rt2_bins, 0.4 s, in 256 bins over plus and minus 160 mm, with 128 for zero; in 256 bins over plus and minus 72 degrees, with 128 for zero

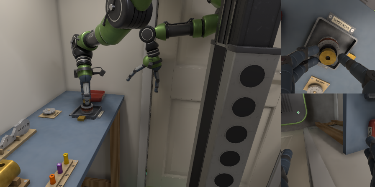R 202 -222 112, 34 0 -94, 94 0 34, 126, tips 0 -75 146, 12 74 147, -12 74 147. L 432 -77 70, 0 -1 -100, -41 91 -1, 33, tips 0 26 145, 12 -24 147, -12 -25 147. Base. Camera 139 626 385, 8 -93 -36, -99 -10 4

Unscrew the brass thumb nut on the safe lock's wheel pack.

0 128 128 128 128 128 128 0 128 128 128 128 128 128 128 128 128 129 128 128 128 128 43 188 128 128 128 128 128 128 128 128 128 128 128 128
